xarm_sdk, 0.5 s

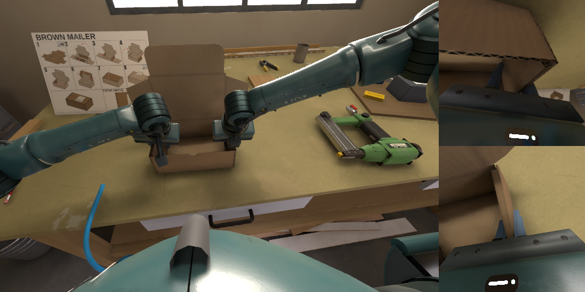R 500 -90 23, 41 0 -91, -2 -100 -1, 9. L 504 132 38, 45 20 -87, -2 98 21, 35. Base. Head -7 46. Camera 109 -10 415, 69 -8 -72, -12 -99 0
right.set_servo_cartesian([500.3, -89.5, 22.9, -179.3, -24.5, -1.3])
right.set_gripper_position(70)
left.set_servo_cartesian([504.4, 131.6, 38.0, 166.4, 26.3, 174.8])
left.set_gripper_position(267)
base.move(0.0, 0.0, 0.0)
head.move(-6.9, 45.7)

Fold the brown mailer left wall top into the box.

right.set_servo_cartesian([500.4, -90.2, 19.9, -178.5, -25.5, -1.4])
right.set_gripper_position(0)
left.set_servo_cartesian([504.7, 141.1, 37.3, 168.0, 26.2, 175.5])
left.set_gripper_position(117)
